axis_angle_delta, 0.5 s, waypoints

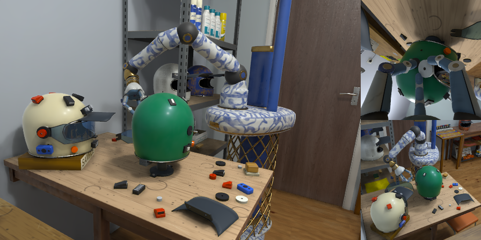R 549 -123 220, 19 66 -73, -95 31 3, 32, tips 0 -18 143, 25 10 146, -25 10 146. Base. Camera 1078 852 429, -61 -77 -21, -79 61 5

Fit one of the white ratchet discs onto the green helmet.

position: 2.3 0.5 -1.4; rotation: 0.87 -0.25 -0.43 30.5; gripper: 1.7; thumb: 0.0 0.0 -0.1; index: -1.1 -0.2 -0.4; middle: 1.2 -0.2 -0.4
base: 0.0 0.0 0.0
